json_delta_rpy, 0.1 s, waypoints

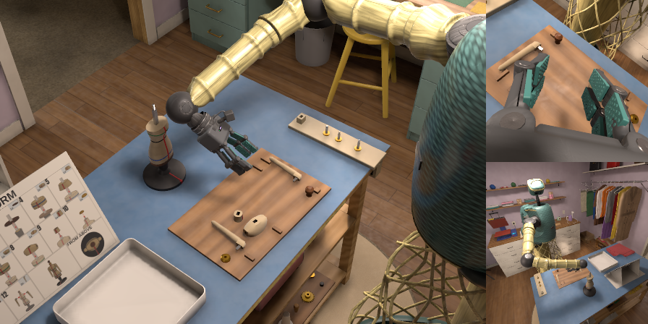R 572 -266 156, -73 11 -67, 14 99 1, 60. Base. Camera 445 940 1400, 8 -69 -72, -100 -9 -2

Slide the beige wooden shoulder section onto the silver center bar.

{"arm": {"position": {"x": -9.7, "y": 31.7, "z": -15.7}, "rotation": {"roll": -0.4, "pitch": -0.1, "yaw": 14.1}}}
